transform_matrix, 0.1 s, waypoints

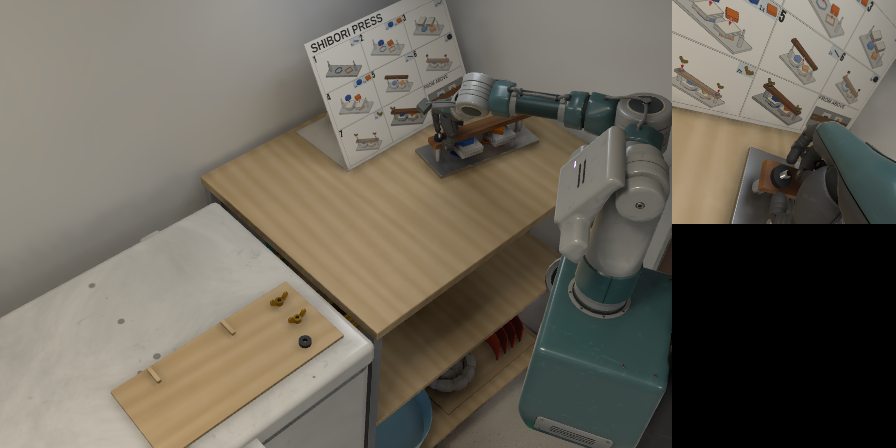R 429 -625 65, 2 0 -100, 58 -81 1, 21, tips 17 22 106, 17 72 107, 6 44 74, -10 41 65, -22 40 58. Base. Camera 117 753 1179, 27 -66 -70, -92 -38 0
matrix: 0.814 0.581 0.017 0.429 0.581 -0.814 0.005 -0.625 0.017 0.006 -1.000 0.065; gripper: 0.021; thumb: 0.017 0.022 0.106; index: 0.017 0.072 0.107; middle: 0.006 0.044 0.074; ring: -0.010 0.041 0.065; little: -0.022 0.040 0.058
base: 0.000 0.000 0.000

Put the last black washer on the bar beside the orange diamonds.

matrix: 0.814 0.581 0.017 0.435 0.581 -0.814 0.005 -0.612 0.017 0.006 -1.000 0.095; gripper: 0.022; thumb: 0.017 0.022 0.107; index: 0.016 0.073 0.107; ring: -0.010 0.040 0.065; little: -0.021 0.040 0.059
base: 0.000 0.000 -0.001
